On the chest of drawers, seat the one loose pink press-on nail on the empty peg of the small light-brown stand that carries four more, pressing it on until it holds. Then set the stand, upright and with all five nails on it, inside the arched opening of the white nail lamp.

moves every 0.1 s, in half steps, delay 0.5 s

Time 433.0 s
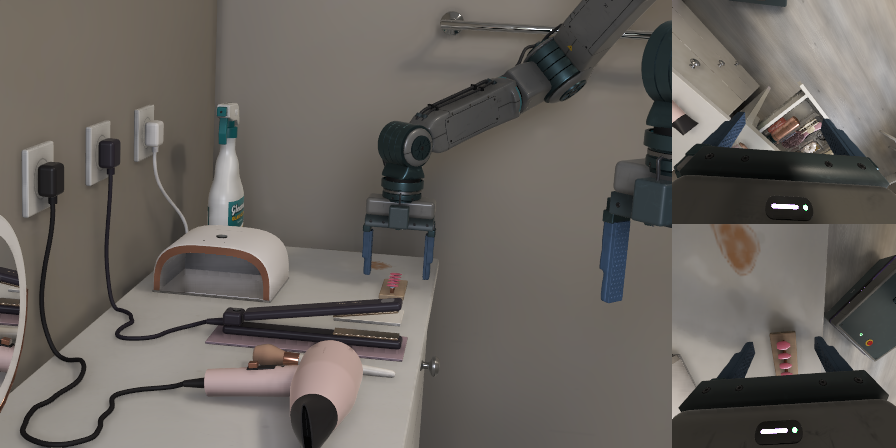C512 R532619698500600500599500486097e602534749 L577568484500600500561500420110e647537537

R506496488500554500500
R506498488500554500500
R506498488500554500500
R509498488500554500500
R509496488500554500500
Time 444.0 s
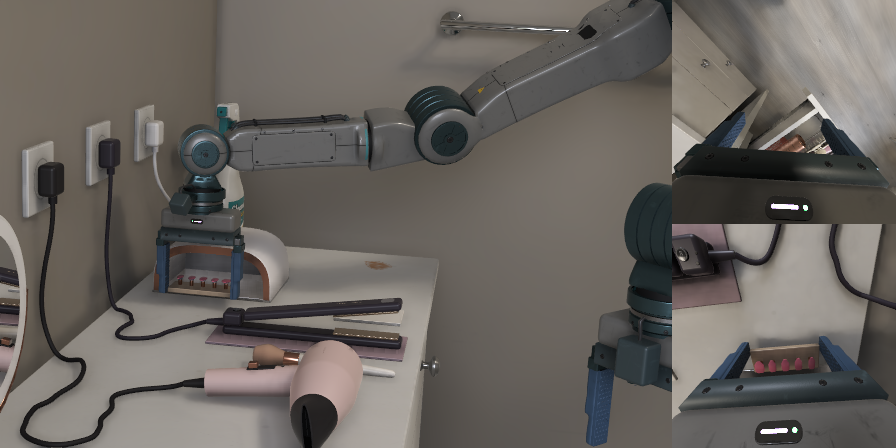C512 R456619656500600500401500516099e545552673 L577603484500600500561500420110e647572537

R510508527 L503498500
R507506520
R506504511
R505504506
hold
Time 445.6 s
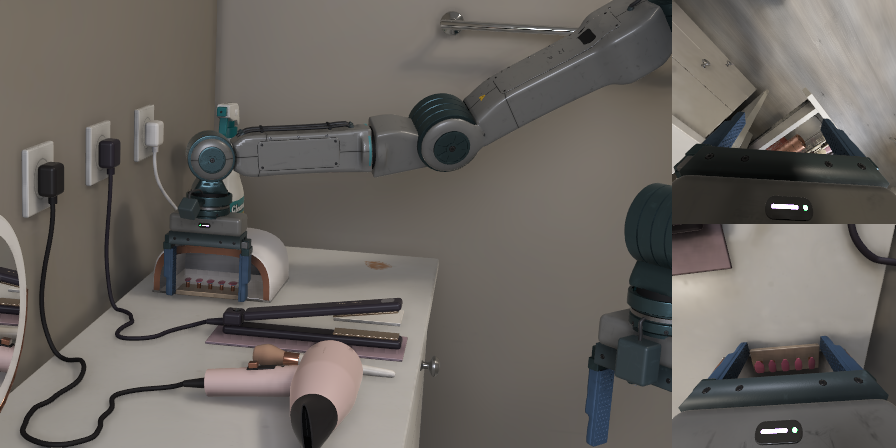C512 R458623665500600500401500515110e547556680 L577603484500600500561500420110e647572537

R501494484
R501494482
R502494486
hold
hold
R503496498500500500496
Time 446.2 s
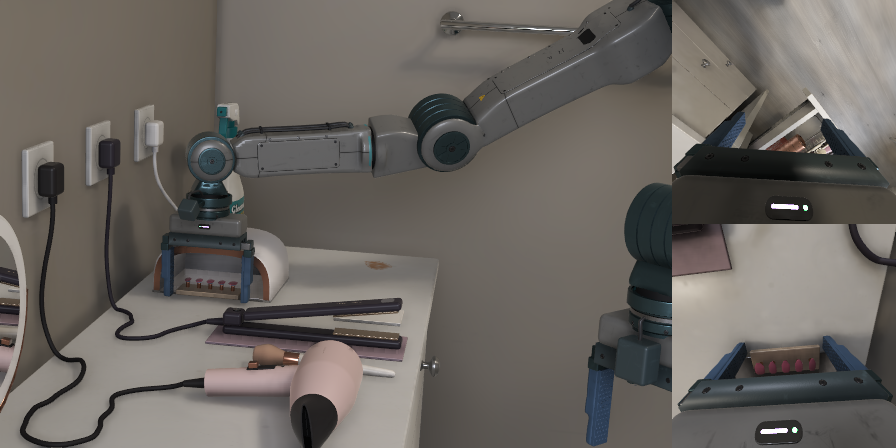C512 R458623664500600500401500515110e547555679 L577603484500600500561500420110e647572537

hold
hold
hold
hold
R504496502501500502496
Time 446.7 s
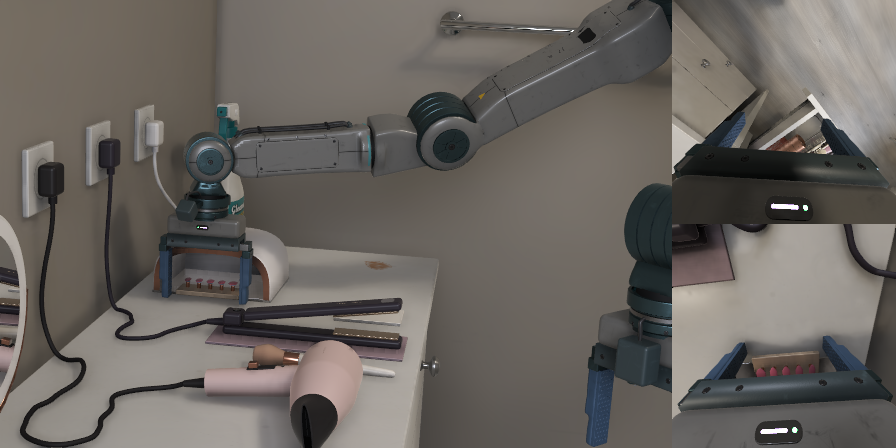C512 R457623662500600500401500515110e546555677 L577603484500600500561500420110e647572537

hold
R504496502500500500496
hold
R504494499500500500496
hold
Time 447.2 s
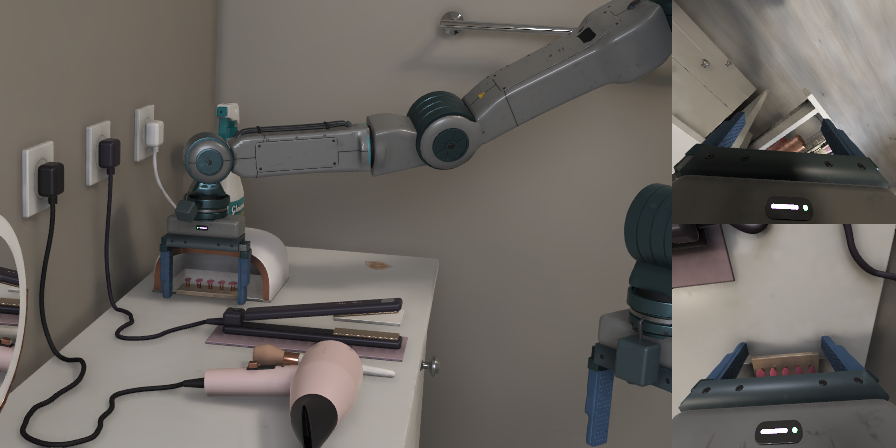C512 R457623662500600500401500515102e546554677 L577603484500600500561500420110e647572537

R504496499500500500496
hold
R503496500500500500496
hold
R503494500501500502496
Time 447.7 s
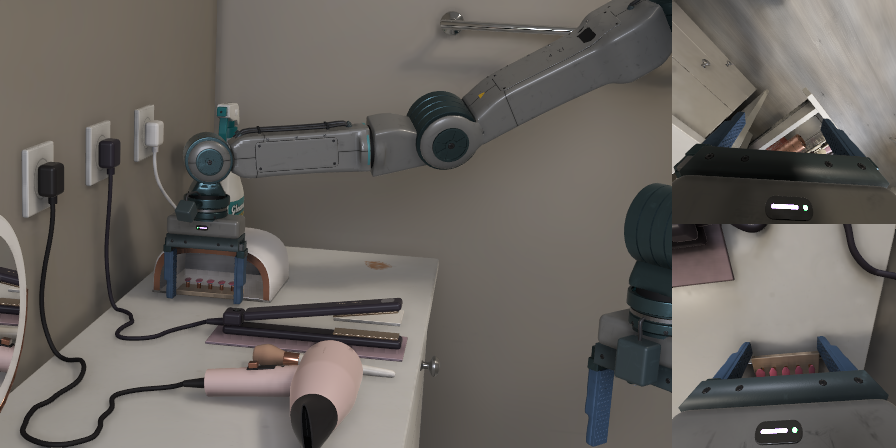C512 R457623662500600500401500515094e546554677 L577603484500600500561500420110e647572537

hold
R504496499498500501496
hold
hold
R504496502500500500500
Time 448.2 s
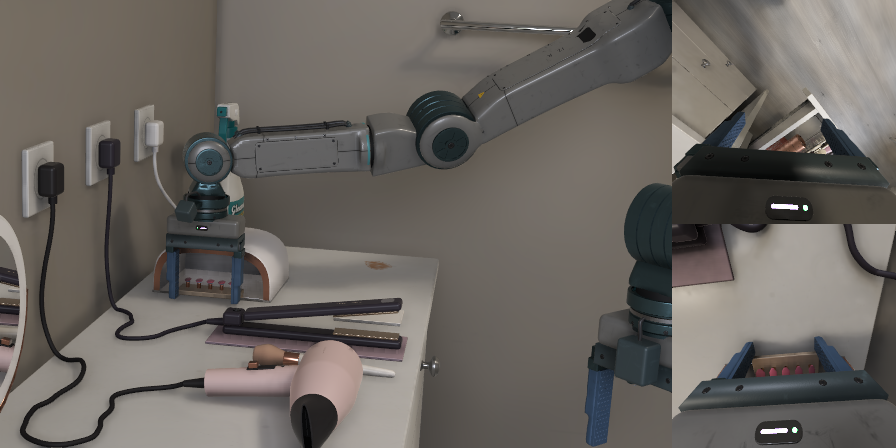C512 R457623662500600500401500515082e546554677 L577603484500600500561500420110e647572537

hold
R505494506
R507494512506500501497
R508494521512500499500
R509496528520500497500
R508494531529500496497
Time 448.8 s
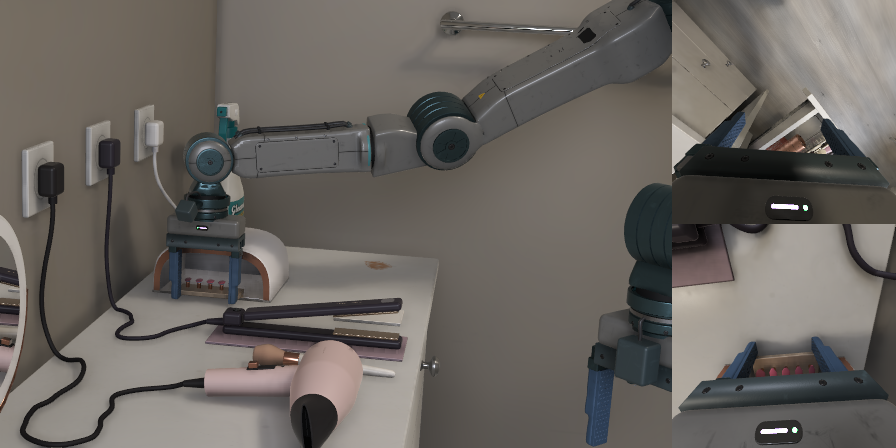C512 R457623662500600500401500515078e546555677 L577603484500600500561500420110e647572537

R507496527529500496500
R508496521525500497500
hold
R506494508
hold
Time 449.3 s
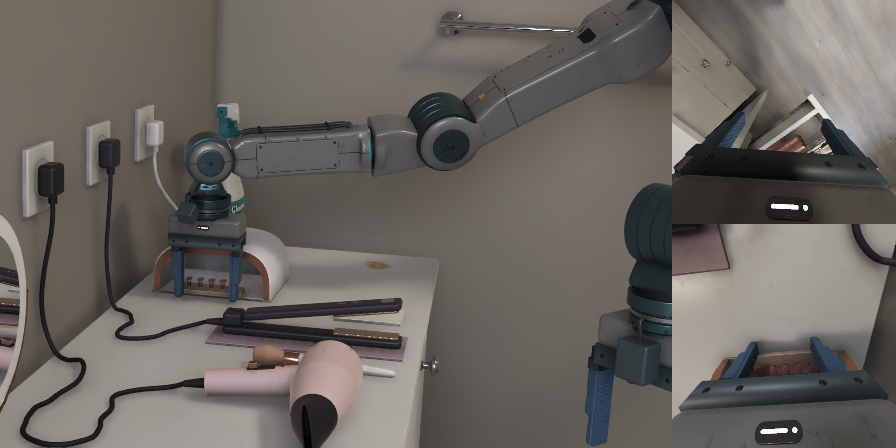C512 R458623665501600506401500515075e546555678 L577603484500600500561500420110e647572537

hold
hold
hold
hold
hold
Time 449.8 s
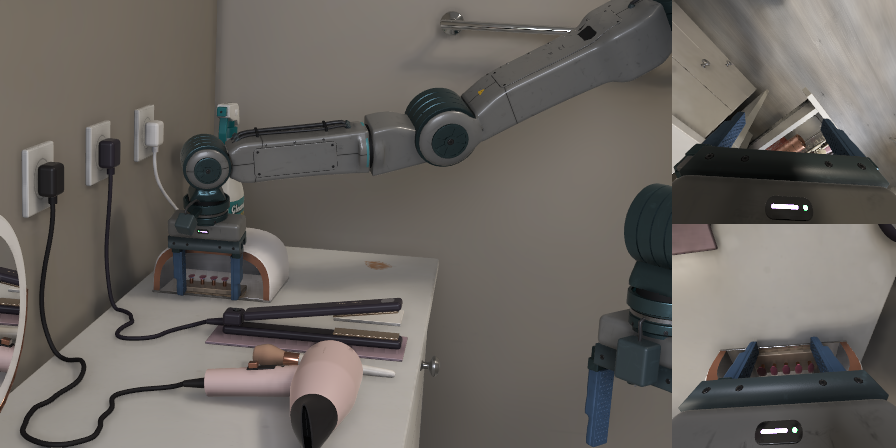C512 R458623669503598519401500515075e545553674 L577603484500600500561500420110e647572537

R507496500
hold
hold
hold
hold
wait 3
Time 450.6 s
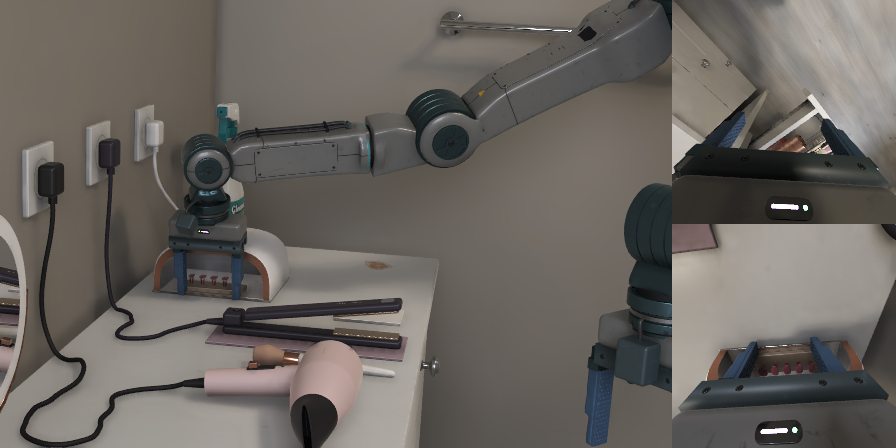C512 R458623669503598519401500515075e546553674 L577603484500600500561500420110e647572537

R503494490496500501500
R500490480490500503500
R497484462480500503500
R496474448474500505500
R496456444474500505500
R496436444476500505505
R496412451
R498394457
R498384464496500501500
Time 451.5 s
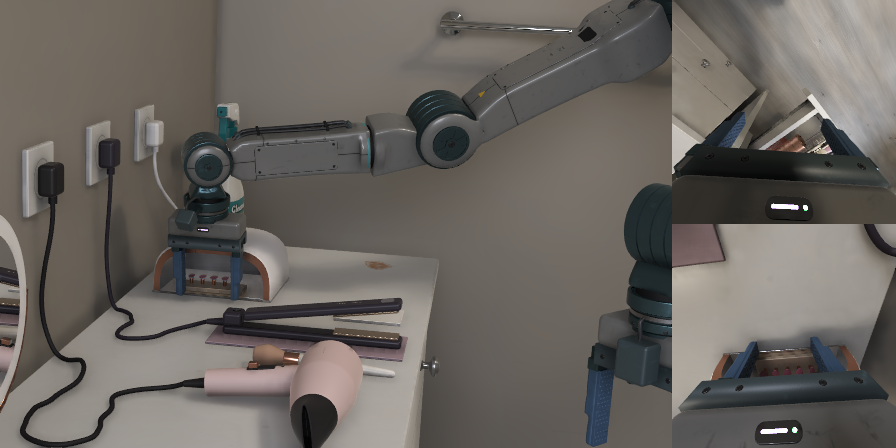C512 R458622665502599513401500515075e546554674 L577603484500600500561500420110e647572537

R499386468
R501404474
R501428482
R502454489
hold
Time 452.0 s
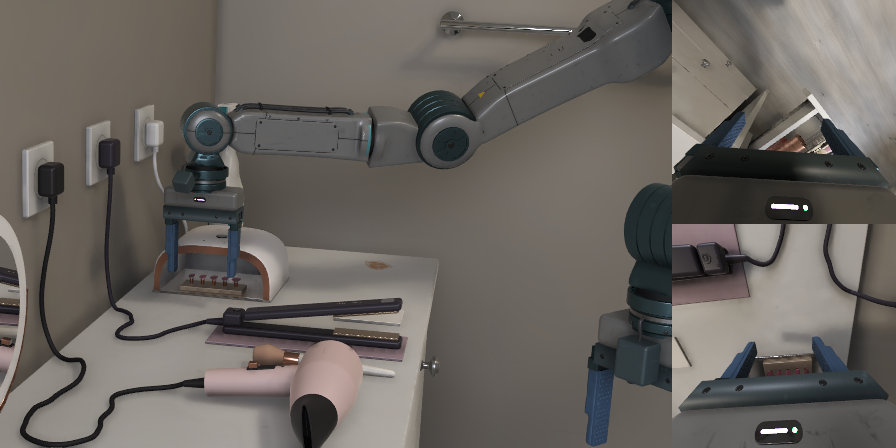C512 R457609656500600501401499515080e546554676 L577603484500600500561500420110e647572537

hold
R504494499
hold
hold
hold
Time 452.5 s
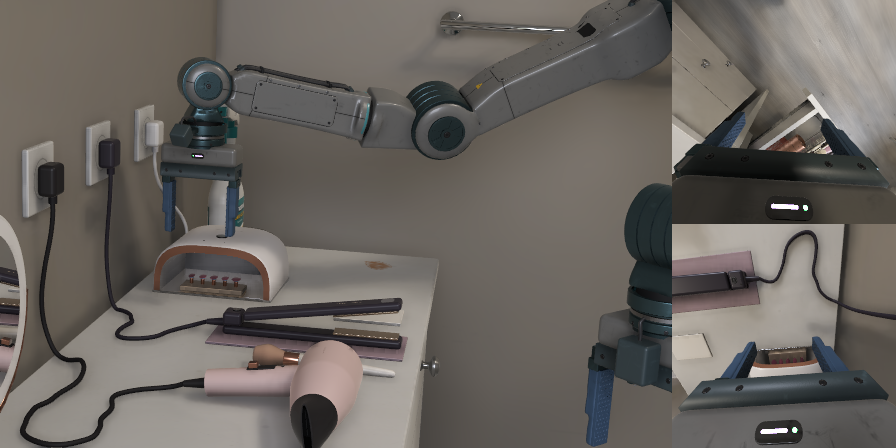C512 R456594651499600500401499515080e544550674 L577603484500600500561500420110e647572537

hold
hold
hold
hold
hold
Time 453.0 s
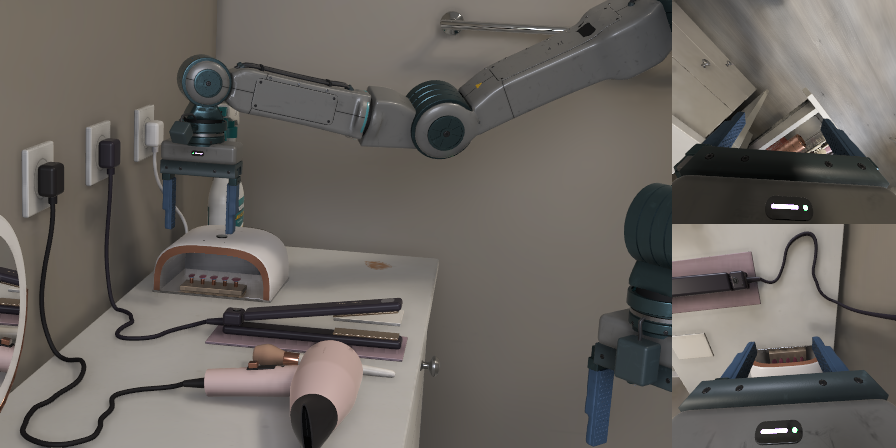C512 R456593651500600500401500515080e544550674 L577603484500600500561500420110e647572537

hold
hold
hold
hold
hold
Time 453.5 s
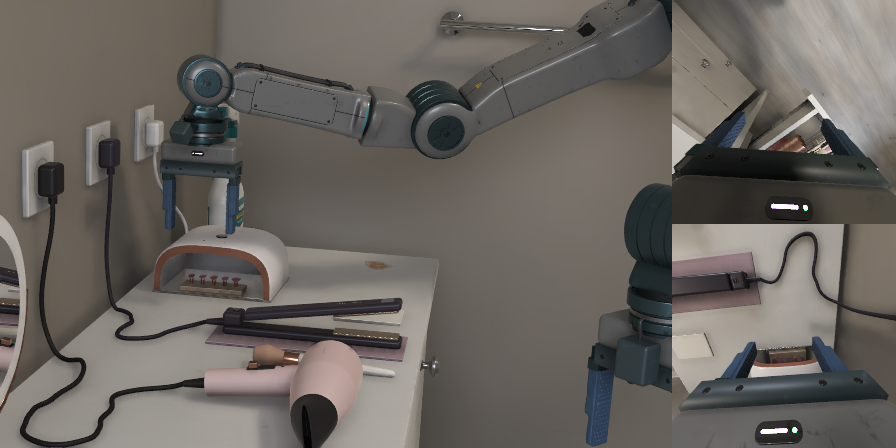C512 R456593651500600500401500515080e544550674 L577603484500600500561500420110e647572537

done
